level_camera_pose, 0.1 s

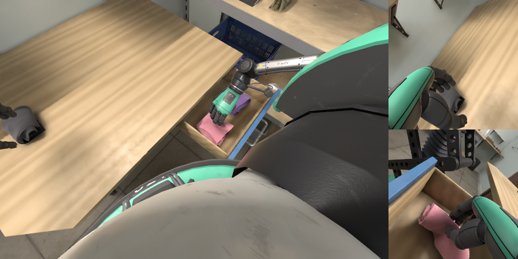R 141 559 284, -9 99 -11, -63 -14 -76, 5, tips 18 41 122, 23 62 126, 5 60 126, -13 56 123, -27 55 109. L -421 341 136, -5 99 14, 35 15 -93, 62, tips 15 -9 125, 21 -86 126, 4 -86 126, -13 -86 122, -28 -88 109. Base. Head -30 62. Camera 1295, 5 92 39, 100 -5 0
R535640321491599489437486424005t500500500i500500500m500500500r500500500l500500500 L395585284495599514535515407062t500500500i500500500m500500500r500500500l500500500 B500500500 E500500

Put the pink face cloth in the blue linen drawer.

R537643323490599488437484424000t501527486i497479492m500489495r500498499 Lt500499500 E501499
